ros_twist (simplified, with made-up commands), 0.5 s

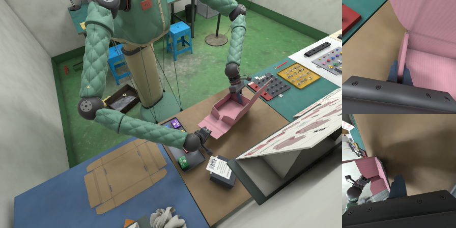R 791 -258 50, 4 77 -64, -3 -64 -77, 0. L 800 88 36, 61 -18 -77, -5 -98 19, 9. Base. Camera 990 -685 905, -45 37 -81, 73 68 -9

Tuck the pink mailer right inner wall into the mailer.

right_twist: {linear: {x: 0.000, y: 0.002, z: 0.000}, angular: {x: 0.00, y: 0.00, z: 0.00}}
right_gripper: {position: 0.000}
left_twist: {linear: {x: 0.001, y: 0.005, z: -0.002}, angular: {x: 0.00, y: 0.00, z: 0.00}}
left_gripper: {position: 0.000}
cmd_vel: {linear: {x: 0.000, y: 0.000}, angular: {z: 0.002}}
